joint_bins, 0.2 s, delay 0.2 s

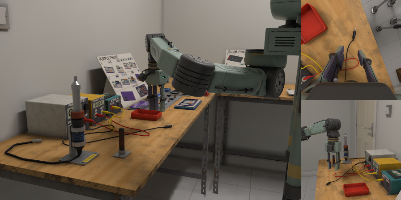R joints -70 96 73 123 -108 -99 59, 603 43 857, -2 -6 -100, -91 41 0, 40. Torso joints 557. Base. Camera 156 1048 1121, 42 -88 -21, -90 -43 0

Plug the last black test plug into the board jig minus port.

128 124 135 133 135 131 126 85 128 128 128 128
